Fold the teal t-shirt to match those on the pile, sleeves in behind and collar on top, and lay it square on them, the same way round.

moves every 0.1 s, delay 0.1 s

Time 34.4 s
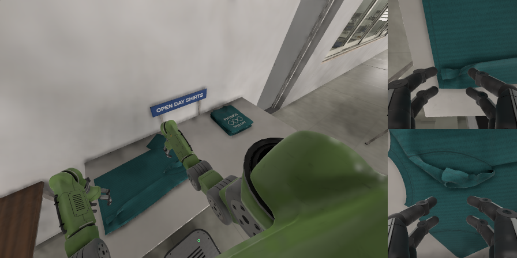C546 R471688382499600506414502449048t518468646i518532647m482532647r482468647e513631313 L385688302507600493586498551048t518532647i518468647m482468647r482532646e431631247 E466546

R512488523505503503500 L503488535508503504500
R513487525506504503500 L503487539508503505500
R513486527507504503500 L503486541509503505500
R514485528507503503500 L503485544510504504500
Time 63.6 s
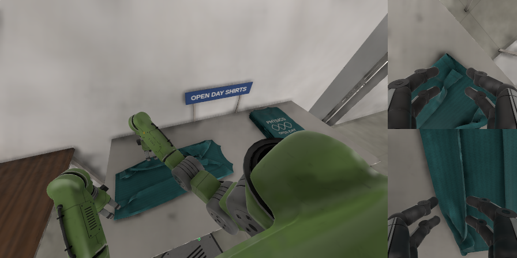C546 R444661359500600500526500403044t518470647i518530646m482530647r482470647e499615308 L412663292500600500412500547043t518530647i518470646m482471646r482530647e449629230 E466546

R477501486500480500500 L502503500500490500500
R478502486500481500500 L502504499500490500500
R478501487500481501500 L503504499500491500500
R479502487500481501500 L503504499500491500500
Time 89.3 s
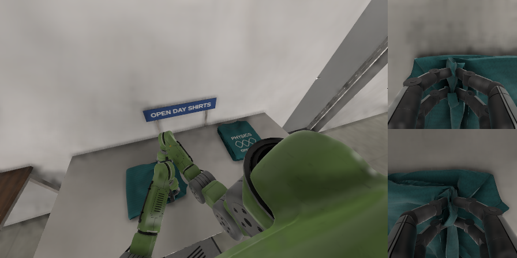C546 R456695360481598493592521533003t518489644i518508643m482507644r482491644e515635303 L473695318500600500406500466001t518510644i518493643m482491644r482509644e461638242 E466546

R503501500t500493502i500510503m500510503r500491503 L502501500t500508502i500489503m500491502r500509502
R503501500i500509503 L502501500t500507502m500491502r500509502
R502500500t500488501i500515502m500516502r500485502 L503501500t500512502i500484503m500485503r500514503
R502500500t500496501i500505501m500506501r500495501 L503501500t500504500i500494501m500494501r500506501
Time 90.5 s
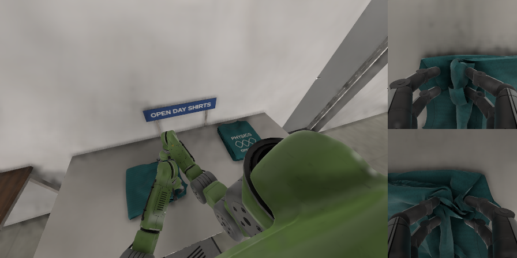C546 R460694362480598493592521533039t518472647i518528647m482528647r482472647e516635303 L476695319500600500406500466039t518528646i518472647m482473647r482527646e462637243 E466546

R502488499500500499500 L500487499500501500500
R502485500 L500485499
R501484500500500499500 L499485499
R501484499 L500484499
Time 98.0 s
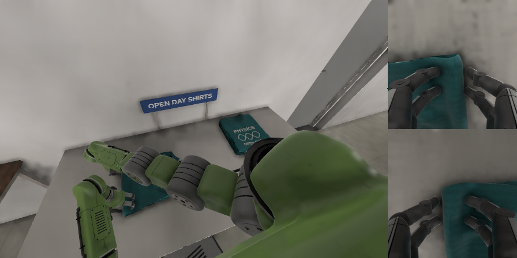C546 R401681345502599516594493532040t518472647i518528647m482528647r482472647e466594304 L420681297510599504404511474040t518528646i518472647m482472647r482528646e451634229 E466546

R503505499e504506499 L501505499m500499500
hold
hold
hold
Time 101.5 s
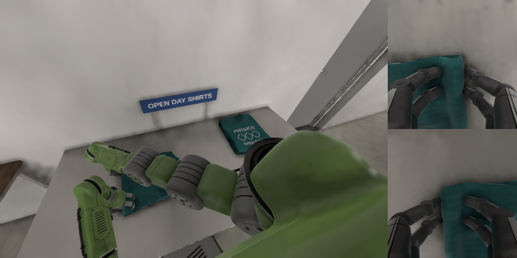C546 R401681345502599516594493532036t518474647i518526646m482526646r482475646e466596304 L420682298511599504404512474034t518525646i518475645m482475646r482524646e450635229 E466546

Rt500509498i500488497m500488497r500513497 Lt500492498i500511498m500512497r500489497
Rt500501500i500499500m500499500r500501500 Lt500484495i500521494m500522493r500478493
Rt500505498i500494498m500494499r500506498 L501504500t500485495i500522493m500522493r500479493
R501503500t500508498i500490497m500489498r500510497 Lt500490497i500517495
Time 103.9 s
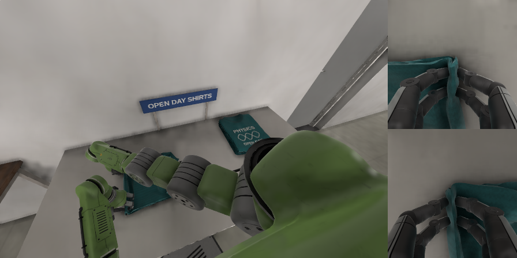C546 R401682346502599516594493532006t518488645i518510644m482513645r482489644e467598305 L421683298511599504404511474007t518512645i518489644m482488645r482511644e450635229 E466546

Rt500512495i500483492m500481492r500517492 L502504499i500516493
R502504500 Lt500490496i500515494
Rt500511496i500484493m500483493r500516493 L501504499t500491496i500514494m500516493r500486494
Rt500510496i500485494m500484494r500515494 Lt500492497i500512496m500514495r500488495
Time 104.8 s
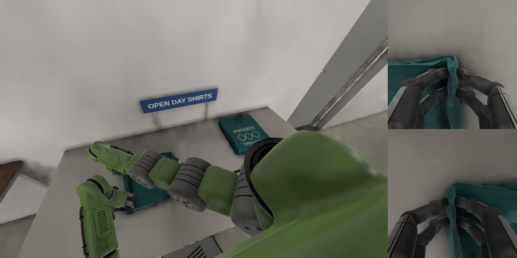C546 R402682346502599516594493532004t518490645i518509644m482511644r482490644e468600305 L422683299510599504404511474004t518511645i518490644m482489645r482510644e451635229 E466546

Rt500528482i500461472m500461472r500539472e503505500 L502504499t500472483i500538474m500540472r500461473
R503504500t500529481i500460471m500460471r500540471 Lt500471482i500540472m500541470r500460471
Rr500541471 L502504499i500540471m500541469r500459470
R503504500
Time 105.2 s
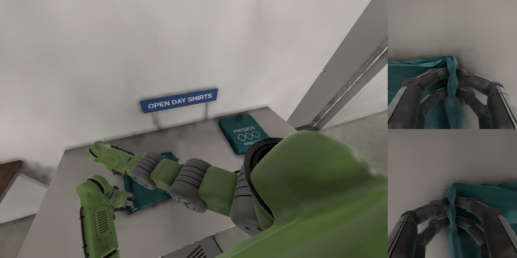C546 R402682346502599516595493532003t518490644i518509644m482510644r482490644e469601304 L422683299510599504404511474003t518510644i518490644m482490645r482510644e451635229 E466546

hold
L502504500
hold
L502504499
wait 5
R505501502500500501500e508514499 L505499500499500502500
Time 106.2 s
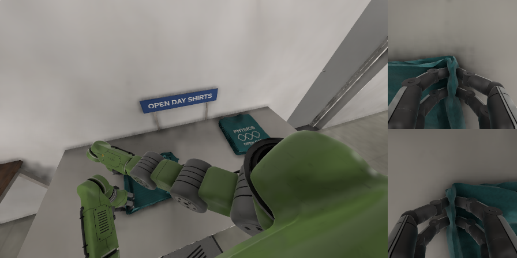C546 R402682346502599516595493532003t518490644i518509644m482510644r482490644e469602304 L422683299510599504404511474003t518510644i518490644m482490645r482510644e451635229 E466546

R508497502499500502500e516526498 L508494501498500503500
R511493503498500504500e520530498 L510491502498500504500
R512488503498500505500e519526499 L511488503498500505500
R513485503498500505500e518521500 L512485504498500505500
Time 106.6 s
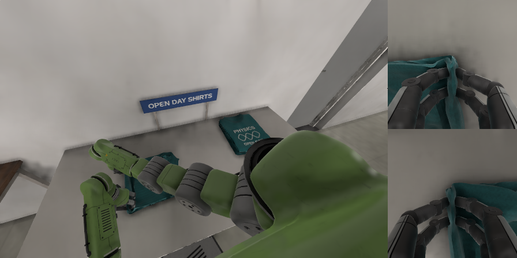C546 R405680346499599514595497532003t518490644i518509644m482510644r482490644e475610303 L424680299507600502404507474003t518510644i518490644m482490645r482510644e452634229 E466546

R513484503498500505500 L512484503498500505500
R512485503498500505500 L512485503498500505500
R511486503498500505500 L511487503498500505500
R509488503498500504500i500460471 L509489503498500504500
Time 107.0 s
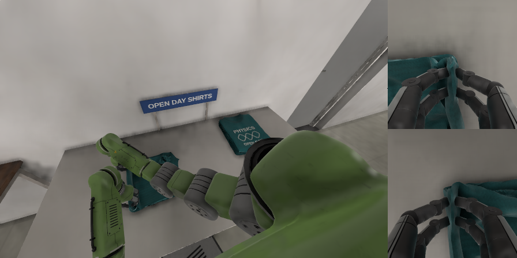C546 R409674348491599511595505532003t518490645i518509644m482510644r482490644e482619303 L428674300499600499404499474003t518510644i518490644m482490644r482510644e453631230 E466546

R507491502498500503500 L507491502498500503500
R504496501499500502500r500541470 L505495501
R502499500 Lt500471481
hold
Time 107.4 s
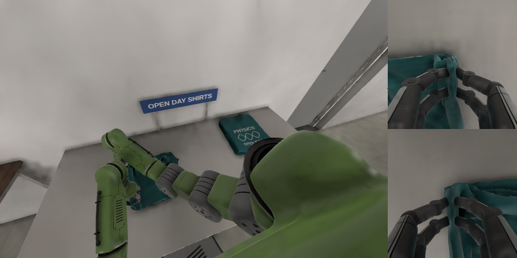C546 R411670348486599509594511532003t518490645i518509644m482509644r482490644e485622303 L431669301494600497404494474003t518510645i518491644m482490644r482510644e454628231 E466546

hold
hold
hold
hold
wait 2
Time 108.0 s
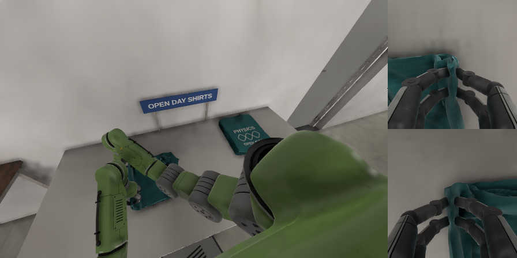C546 R411669349486599509594510532003t518490645i518509644m482509644r482490644e486622303 L431669301495600497404494474003t518510644i518491644m482490644r482510644e454628231 E466546

hold
R501499499 L501500500
R501494499e499492501 L501495500e500492501
R501487500e499485501 L501488499e500485500
R501481500e499479501 L501481499e500479500
R501477499e499477501 L501476499e500476501
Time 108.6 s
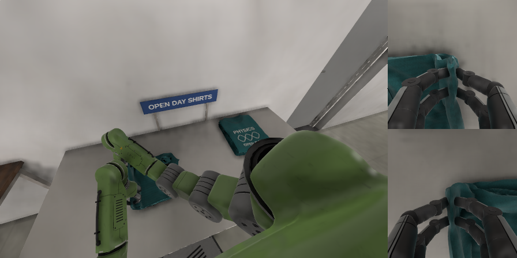C546 R411669348486599509594510532003t518490645i518509644m482509644r482490644e486621303 L431669301495600497404494474003t518510644i518491644m482490644r482510644e454628231 E466546

R501473499e498475501 L501473499e500474502
R501474499e498475501 L501474500e500475502
R501477500e499475501 L501478500e500476502
R501478500e499475501 L501479500e500476501
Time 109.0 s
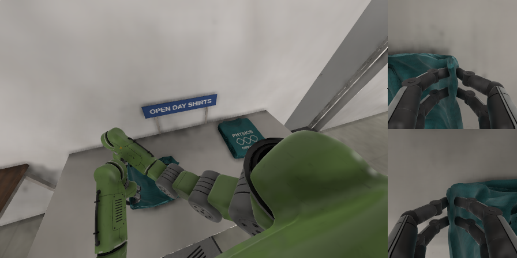C546 R411668348486599509594510532003t518490645i518509644m482509644r482490644e485621303 L431668301495600497404494474003t518510644i518491644m482490644r482510644e454627232 E466546

R501477500e499476501 L501478499e500476501
R501479499e499477501 L501479499e500477501
R501480499e499477501 L501480499e500478501
R501479499e499477501 L501479499e500478501
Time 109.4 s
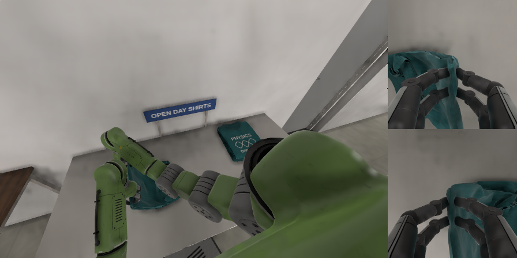C546 R411668348486599509594510532003t518490645i518509644m482509644r482490644e485621303 L431668301495600497404494474003t518510644i518491644m482490644r482510644e454627231 E466546

R501479500e499477501 L501479500e500478501
R501481500e499478501 L501481500e500479501
R501485500e500479501 L501485499e500481501
R501491499e500485501 L501491499e500487500
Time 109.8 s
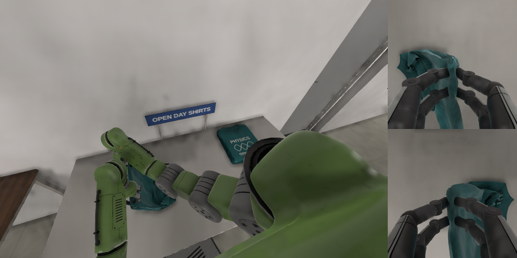C546 R411668349486599509594510532003t518490645i518509644m482509644r482490644e485621303 L431668301495600497404494474003t518510644i518491644m482490644r482510644e454627231 E466546

hold
hold
hold
R501499500
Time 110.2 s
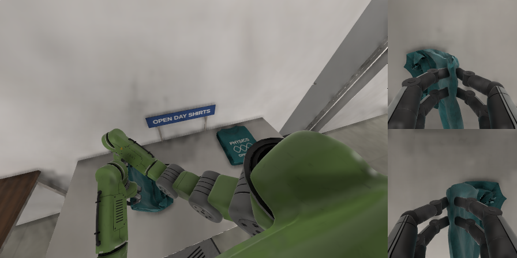C546 R411670348486599509594510532003t518490645i518509644m482509644r482490644e486621303 L431670301495600497404494474003t518510644i518491644m482490644r482510644e454628231 E466546

hold
hold
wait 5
R503496501499501502500 L502496500500501502500
R504491503499501503500 L502491502500502503500
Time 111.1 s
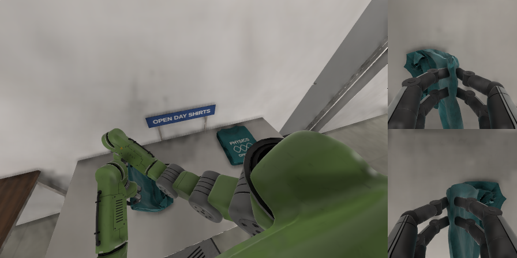C546 R411669349486599509594510532003t518490645i518509644m482509644r482490644e486621303 L431669301495600497404494474003t518510644i518491644m482490644r482510644e454628231 E466546

R505489504499501504500 L503489503499502504500
R506488505499502504500 L503488503499502504500
R507488505498503504500e502500503 L503487504499502504500e501486506
R506487506498503504500e502500504 L502487504498503504500e501484506
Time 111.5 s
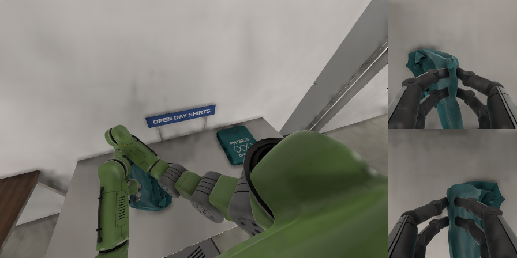C546 R413665350481598508594516530003t518490645i518509644m482509644r482490644e488622304 L432665303490599496403489476003t519510644i518491644m482491644r482510644e454625233 E466546

R506486506498503504500e503499506 L501487504498503504500e501485507
R507486506498503504500e504499505 L501487504499504504500
R507485506499504505500e505498505 L501485504499504505500e500494504
R508484507499504505500 L501485504498504505500
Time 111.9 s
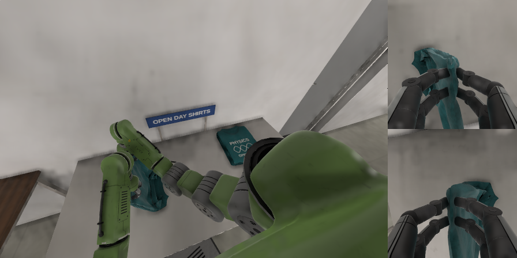C546 R415660353476597506594522525003t518490645i518509644m482509644r482490645e490624306 L432660305484599494403483481003t519510644i518491644m482491644r482510644e455620235 E466546

R508484507498505505500 L500484505498505505500
R508484508498505505500 L499484505499505505500
R508484508499505505500 L498484505499506506500
R508484508499506505500 L498484505499506506500
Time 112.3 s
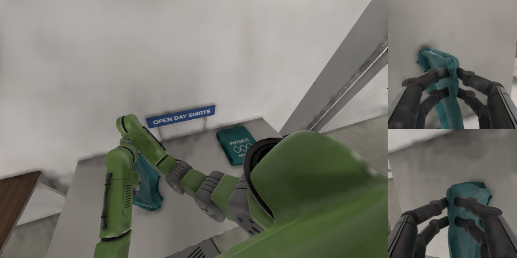C546 R418653356469595506594529518003t518490645i518509644m482509644r482489645e493624308 L431653307476597494404476488003t519510645i518491643m482491644r482510644e455617238 E466546

R508484508499507505500 L498484505499506505500e501493509
R508483507499507505500 L497484506499507505500m500540470
R508484508499508505500 L495484506499508505500
R508483509499508505500 L494483506499508506500
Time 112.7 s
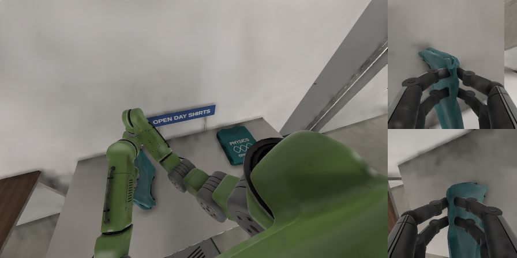C546 R421646360463593508593536509003t518490645i518509643m482509643r482489645e495624310 L429646310468595494405468498003t519510645i518491643m482491644r482510645e456613240 E466546

R509484509499509505500i500461472e502498504 L493483507500509506500e500498508
R510483509500510505500e505499503 L492483508500511505500e500502509
R510483508500511505500 L490483508500511505500
R510482508500512506500 L489483508500512506500
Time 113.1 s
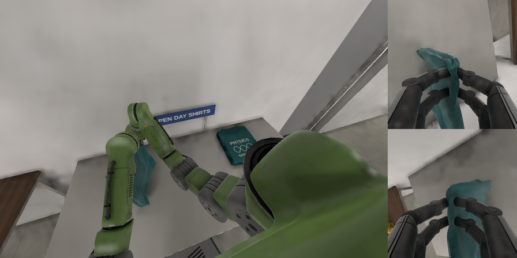C546 R424638364457590512590543496003t517490645i518508643m482509643r482489645e498624311 L426638313461592499409461511003t519510645i518491643m482491644r482510645e456611243 E466546

R510484508500513505500 L489484509501513506500
R510484507501513505500 L489485509501513505500r500458469
R510485506501513504500 L488486509501513504500
R510488505501513504500 L488487510501513504500
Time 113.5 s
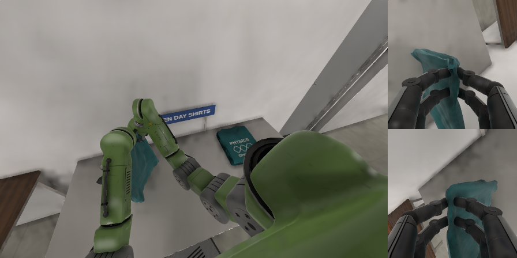C546 R428630368453586521584550480003t517490645i518508643m482509643r482489645e500624311 L421631318454589507415454526003t519510645i518491643m482492644r482511645e455611245 E466546

R510490504501513503500 L488489509501512504500
R509491503501512503500 L489491509501512504500
R509492502501512502500 L490493508501512503500
R509494501501512502500 L491493508502512502500
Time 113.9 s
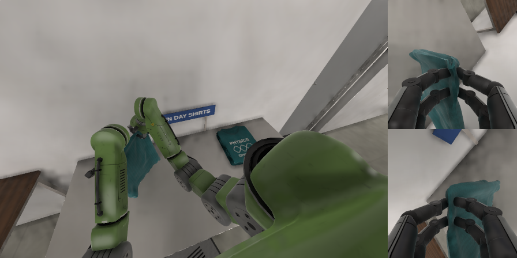C546 R432626371454583530577555466002t517490645i518508643m482508643r482489645e501625310 L415626323452586516424450541002t520510645i518491643m482492644r482511645e454612246 E466546

R508494500501511502500 L491494508502511502500
R507494500501511502500 L491494508501511502500
R507495499501511502500 L491495508501510502500
R507496499501511502500 L492495508501510502500
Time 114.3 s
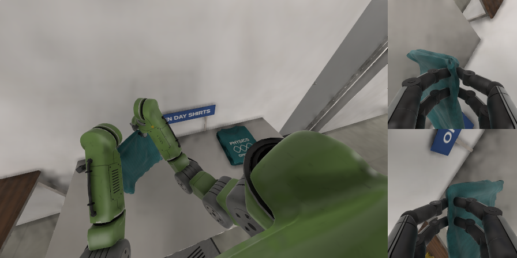C546 R435623372457582539568557455002t517490645i518508643m482508643r482489645e501626309 L411623327453585525433447552002t520510644i518491643m482492644r482511645e452613247 E466546

R507496499501510501500 L492495507502510502500
R507496498501510501500 L493496507502510502500
R506496497501510501500 L493496507501510502500
R506496497501509501500 L493497507501509501500
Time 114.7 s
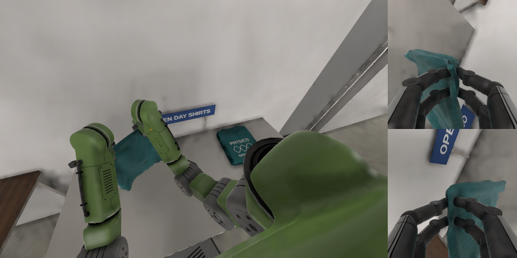C546 R438621372462580546560560446002t517490645i518508643m482508643r482489645e501627306 L408621331455583534442444560002t520510644i518491643m482492644r482511645e450614248 E466546

R505497497501509501500 L494497507501509501500
R505498497500509501500 L495498507501509501500
R505498497500508501500 L495498506501508501500
R505499497501508500500 L495498505501508501500
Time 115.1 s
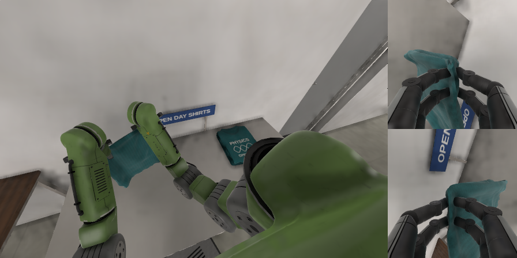C546 R440619371467579552551561439002t517490645i518508643m482508643r482490645e501627304 L405620335459582540452443567002t520510644i518491643m482492644r482511645e448614250 E466546

R504499497501507500500 L496499505501507501500
R503499496500507500500 L497499505501507500500
R503499496500507501500 L496499504500506500500
R503500496500506500500 L496499504500506501500
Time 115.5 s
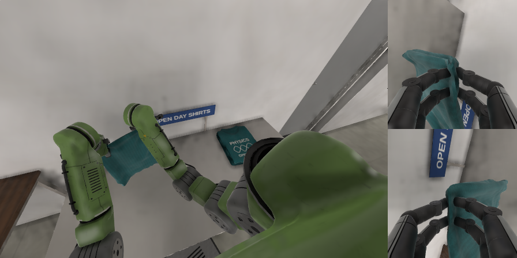C546 R442619370472579555545561435002t517490645i518508643m482508643r482490645e500627303 L403619338463581545459442571002t520510644i518491643m482492644r482511645e446614250 E466546

R503500497500505500500 L498500504500506501500
R503500497500505500500 L498501503500505500500
L499500501
hold
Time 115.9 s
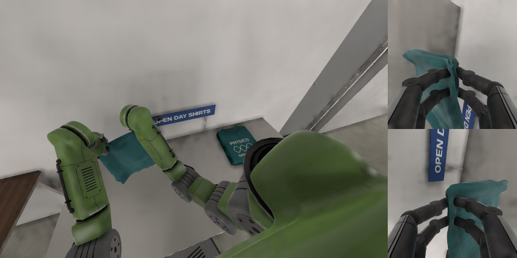C546 R443619369477579557539562432002t517490645i518508643m482509643r482490645e499627302 L401619340466581547465442574002t520510644i518492643m482492644r482511645e444613251 E466546

hold
hold
hold
hold
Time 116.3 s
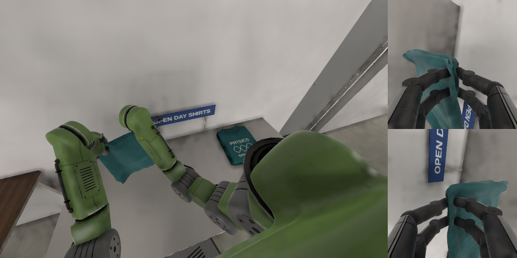C546 R443619369477579557539561431002t517490645i518508643m482509643r482490645e499627302 L401619340467581548465442574002t520510644i518492643m482492644r482511645e444613252 E466546

R501500498
hold
hold
hold
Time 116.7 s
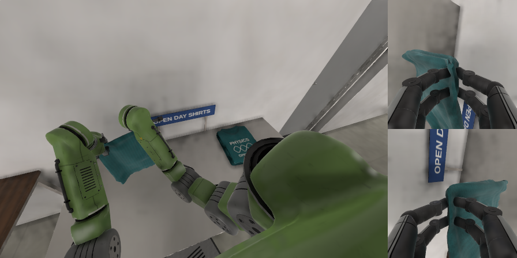C546 R443618369477579557539561431002t517490645i518508643m482509643r482490645e499627301 L401619340467581548465442574002t520510644i518492643m482492644r482511645e444613251 E466546

hold
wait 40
B500499500
B499496498
L502500499 B498490496
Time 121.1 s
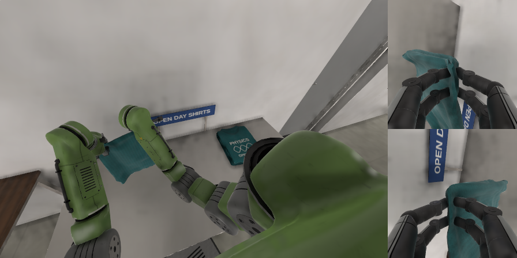C546 R443618369477579557539561431002t517490645i518508643m482508643r482490645e499627301 L401619340467581548465442574002t520510644i518492643m482492644r482511645e444613252 E466546

B497482494
B495475492
B494469490
B493463488
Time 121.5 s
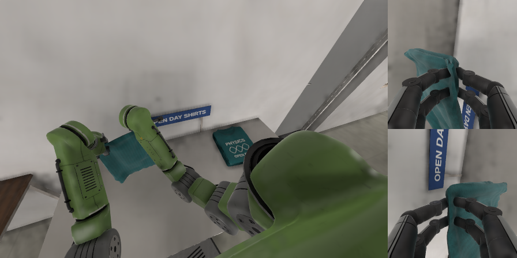C546 R444618369477579558539561431002t517490645i518508643m482508643r482490645e499627302 L402619341467581548465442574002t520510644i518492643m482492644r482511645e444613251 E466546

B492458486
B490453484
B490448483
B489444481
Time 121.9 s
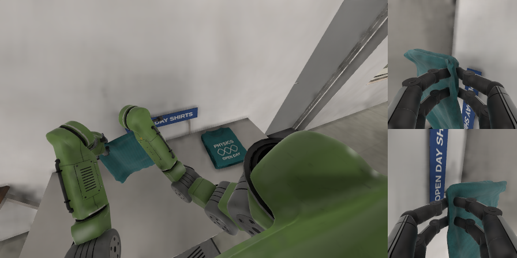C546 R444619369477579557539561431002t517490645i518508643m482508643r482490645e497627300 L402619340467581548465442574002t520510644i518492643m482492644r482511645e442613250 E466546

B488441480
B487438479
B487436478
B486434478
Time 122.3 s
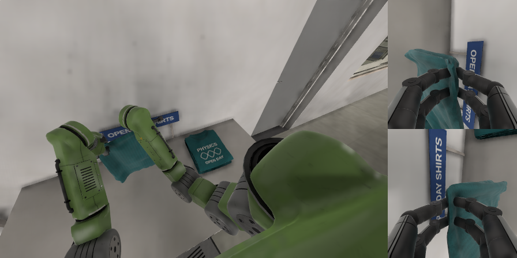C546 R443618369477579557539561431002t517490645i518508643m482509643r482490645e496627300 L402619340467581548465442574002t520510644i518492643m482492644r482511645e441613249 E466546

B486434478
B487434478
B487435477
B487436478
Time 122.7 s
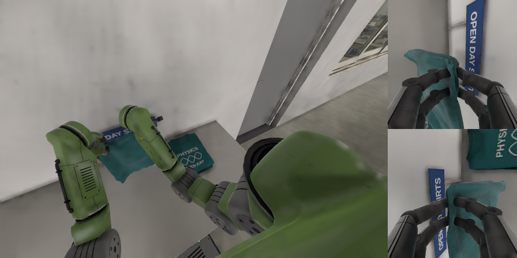C546 R443618369477579557539562431002t517490645i518508643m482509643r482490645e495627300 L401618340467581548465442574002t520510644i518492643m482492644r482511645e441613249 E466546

B487438479
B488441480
B489444481
B490448483
